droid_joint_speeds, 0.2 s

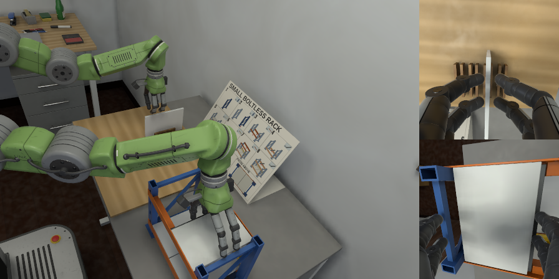R joints 31 21 55 36 120 130 8, 537 -535 231, -1 -26 -97, 0 97 -26, 124, tips 18 -70 146, 18 70 147, -18 70 147, -18 -69 147. L joints -12 43 9 55 129 136 52, 642 75 164, 0 0 -100, -1 100 0, 13, tips 18 15 147, 18 -15 146, -18 -14 146, -18 15 147. Torso joints 776. Base. Camera 251 -826 872, 46 60 -65, 85 -51 13

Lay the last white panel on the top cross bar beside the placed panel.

[0.01, 0.00, 0.00, 0.00, 0.00, 0.00, 0.00, 0.02, 0.000, 0.000, 0.000, 0.000, 0.000, 0.000, 0.000, 0.000, 0.000, 0.000, 0.000, 0.000, 0.00, 0.00, 0.00, 0.00, 0.00, 0.00, 0.00, 0.89, 0.000, 0.000, 0.000, 0.000, 0.000, 0.000, 0.000, 0.000, 0.000, 0.000, 0.000, 0.000, 0.000, 0.000, 0.000, 0.00]
